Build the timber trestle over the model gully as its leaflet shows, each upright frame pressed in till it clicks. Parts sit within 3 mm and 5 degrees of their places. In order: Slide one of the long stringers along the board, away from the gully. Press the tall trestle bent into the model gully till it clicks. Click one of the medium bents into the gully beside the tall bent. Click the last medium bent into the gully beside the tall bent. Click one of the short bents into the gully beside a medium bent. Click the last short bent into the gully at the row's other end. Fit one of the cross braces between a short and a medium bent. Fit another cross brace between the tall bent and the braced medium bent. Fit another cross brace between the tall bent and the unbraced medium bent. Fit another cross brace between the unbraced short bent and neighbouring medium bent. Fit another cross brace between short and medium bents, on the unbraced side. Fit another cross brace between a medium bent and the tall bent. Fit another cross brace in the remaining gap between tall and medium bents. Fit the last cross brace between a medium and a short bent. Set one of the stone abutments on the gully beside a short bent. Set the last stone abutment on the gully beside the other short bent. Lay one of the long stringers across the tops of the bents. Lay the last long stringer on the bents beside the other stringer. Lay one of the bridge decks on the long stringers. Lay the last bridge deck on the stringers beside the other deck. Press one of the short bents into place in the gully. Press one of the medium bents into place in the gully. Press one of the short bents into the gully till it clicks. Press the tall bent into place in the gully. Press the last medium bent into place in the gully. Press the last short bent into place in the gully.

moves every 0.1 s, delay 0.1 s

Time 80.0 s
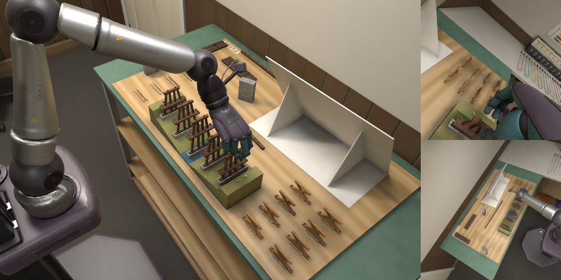C548 R517670402503600501562499421021t515530624i523565625m504566624r490540566l479539560e417581408

R533490482500475500500
R540502478500468500500
R545512475500465499500m500501500
R550519473499464499500
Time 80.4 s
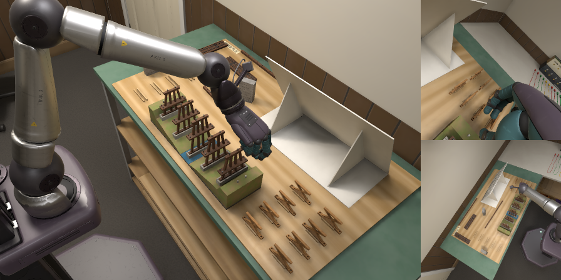C548 R528666396501600502581500441023t515528624i524565625m506565625r490540566l479539560e421580403

R553523472499464499500
R554525470499464499500
R554525469500464499500
R555525469500464499500
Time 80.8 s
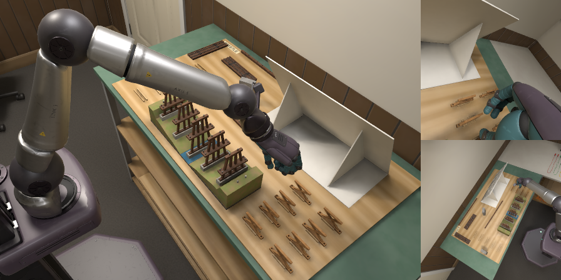C548 R545674387500600500598500478023t515528624i524565625m506566625r490540566l479539560e436583393

R555525470501464499500
R555524470501464499500
R555524470501464499500
R553523471501464498500
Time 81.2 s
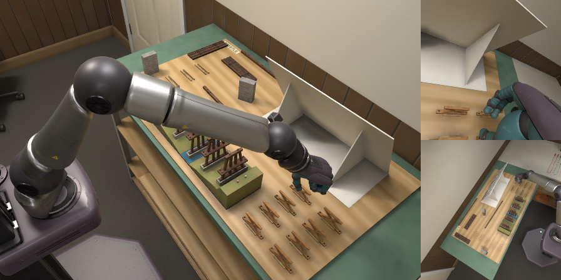C548 R563683378499600499598501518023t515528624i524565625m506566625r490540566l479539560e454593371

R550524472501466499500
R540524476501472499500
R529523482501480499500
R516517489501489499500
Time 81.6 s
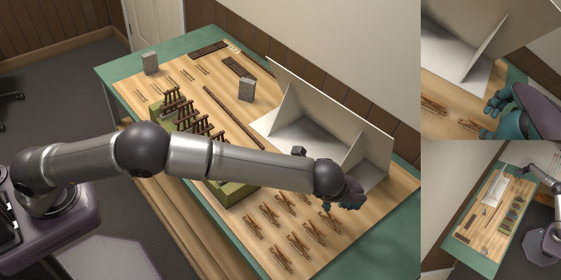C548 R578689370499600499587501549023t515528624i524565625m506566625r490540566l479539560e470616355

hold
hold
hold
hold
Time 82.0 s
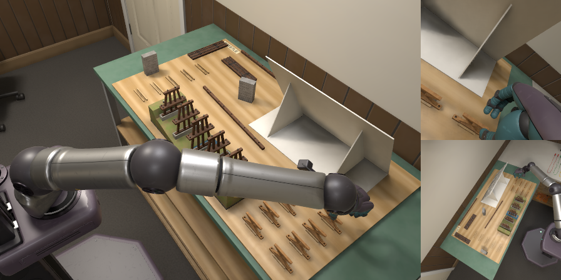C548 R582694367500600500582500557023t515528624i524565625m506566625r490540566l479539560e474626353

hold
hold
R498499501
R498499502
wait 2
R498499501
